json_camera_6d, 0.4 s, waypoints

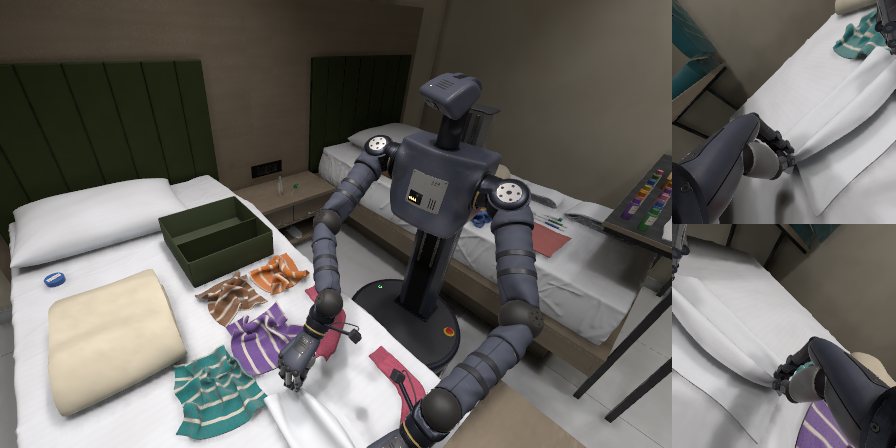R -100 410 809, -17 89 43, -58 27 -77, 0, tips 18 39 125, 22 53 126, 8 51 126, -12 47 122, -28 49 109. L 65 526 660, -22 85 48, 85 -7 52, 0, tips 17 -38 125, 22 -53 127, 5 -52 126, -12 -47 122, -28 -49 109. Base. Camera 1437, 7 -83 -56
{"right": {"position": [-0.100, 0.410, 0.809], "rotation": [0.794, 0.382, -0.473, -0.584, 0.265, -0.767], "gripper": 0.000, "thumb": [0.018, 0.039, 0.125], "index": [0.022, 0.053, 0.126], "middle": [0.008, 0.051, 0.126], "ring": [-0.012, 0.047, 0.122], "little": [-0.028, 0.049, 0.109]}, "left": {"position": [0.065, 0.526, 0.660], "rotation": [-0.482, -0.519, 0.706, 0.848, -0.074, 0.525], "gripper": 0.000, "thumb": [0.017, -0.038, 0.125], "index": [0.022, -0.053, 0.127], "middle": [0.005, -0.052, 0.126], "ring": [-0.012, -0.047, 0.122], "little": [-0.028, -0.049, 0.109]}, "base": [0.000, 0.000, 0.000]}

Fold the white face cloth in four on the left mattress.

{"right": {"position": [-0.089, 0.420, 0.827], "rotation": [0.794, 0.384, -0.471, -0.595, 0.332, -0.732], "gripper": 0.000, "thumb": [0.021, 0.081, 0.100], "index": [0.018, 0.026, 0.113], "middle": [0.005, 0.038, 0.119], "ring": [-0.012, 0.048, 0.122], "little": [-0.028, 0.049, 0.109]}, "left": {"position": [0.075, 0.535, 0.679], "rotation": [-0.483, -0.521, 0.704, 0.862, -0.141, 0.487], "gripper": 0.000, "thumb": [0.021, -0.081, 0.100], "index": [0.018, -0.026, 0.113], "middle": [0.005, -0.039, 0.119], "ring": [-0.012, -0.048, 0.122], "little": [-0.028, -0.049, 0.109]}, "base": [0.000, 0.000, 0.000]}
